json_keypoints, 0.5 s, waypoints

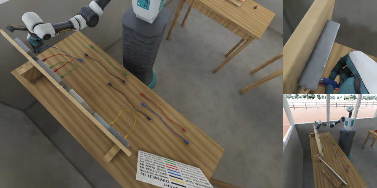R 639 -456 253, 43 20 -88, -27 -90 -34, 2, tips 17 34 106, 18 57 107, 7 45 62, -10 43 56, -22 42 51. Base. Camera 892 315 1009, -39 -8 -92, -44 89 11
{"arm": {"points": [586.3, -480.1, 358.7, 641.5, -445.8, 257.2, 635.6, -465.4, 249.7], "thumb": [17.2, 34.2, 105.8], "index": [18.4, 57.1, 107.4], "middle": [6.6, 44.7, 62.4], "ring": [-9.7, 43.0, 55.8], "little": [-21.9, 41.6, 50.5]}, "base": [0.0, 0.0, 0.000]}

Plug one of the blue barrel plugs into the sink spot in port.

{"arm": {"points": [591.8, -478.5, 360.4, 647.0, -446.1, 258.4, 640.9, -464.4, 251.4], "thumb": [21.3, 56.5, 92.1], "index": [23.5, 35.3, 91.7], "middle": [6.6, 44.6, 62.6], "ring": [-10.0, 42.8, 56.1], "little": [-21.2, 40.9, 51.2]}, "base": [0.1, -0.1, 0.000]}
